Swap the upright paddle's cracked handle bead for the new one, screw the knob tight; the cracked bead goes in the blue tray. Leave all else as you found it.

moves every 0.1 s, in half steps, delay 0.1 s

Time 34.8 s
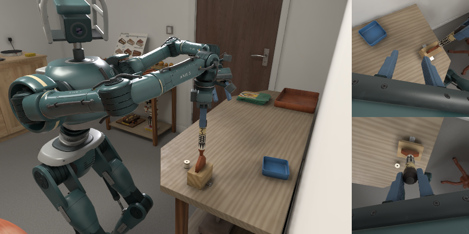C524 R523591440500600500509500400027e463550397 L546581475519577439405500470049e496543573

R500502500502436499500
hold
hold
hold
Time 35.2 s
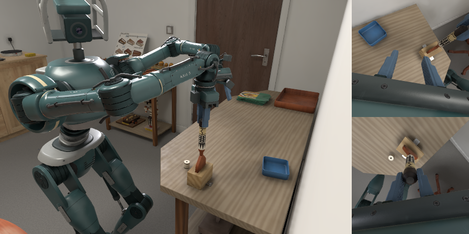C524 R523591440500600500536500407027e463551397 L546581475519577439405500470049e496543573

R501502502500516500510
R501502502500538500508
R500500500501566502500
R500498500501590502500
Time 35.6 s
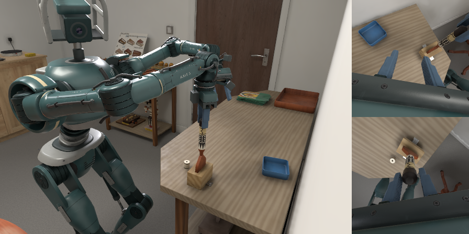C524 R523591440500600500509500400035e463551397 L546581475519577439405500470049e496543573

R500500500500600500500e499496498
R500500500500602500500
R500498500498602501500e498494501
R500500500499602503500
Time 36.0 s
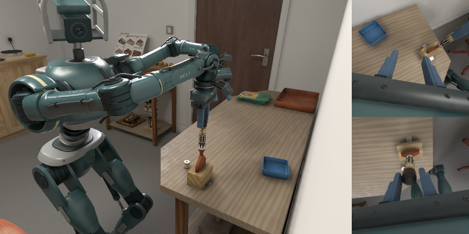C524 R523591440500600500437500422035e463550397 L546581475519577439405500470049e496543573

R500500500501602502500e501492502
R500500500500602500500
R500498500498602501500
R500500500499602503500e499492503
